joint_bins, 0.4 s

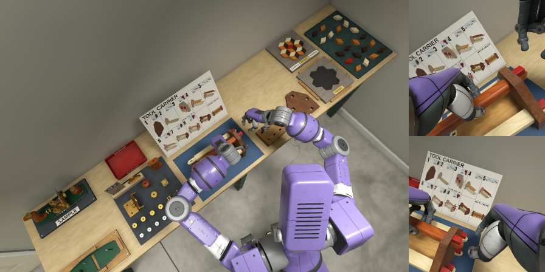R joints 102 36 -51 95 67 -79 42, 598 -76 193, -8 31 -95, 97 24 0, 14, tips 15 26 124, 15 68 126, 6 43 74, -10 40 66. L joints 124 35 -87 107 60 -86 83, 562 70 151, -2 -7 -100, -99 -17 3, 18, tips 17 -34 125, 22 -67 125, 3 -67 124, -10 -40 66. Torso joints 385. Base. Camera 185 222 1349, 36 -7 -93, -38 -92 -8

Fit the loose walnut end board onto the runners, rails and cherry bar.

129 129 129 127 130 127 126 39 128 128 128 128 128 128 128 128 128 128 128 128 125 131 129 130 126 132 129 8 128 128 128 128 128 128 128 128 128 128 128 128 128 128 128 128
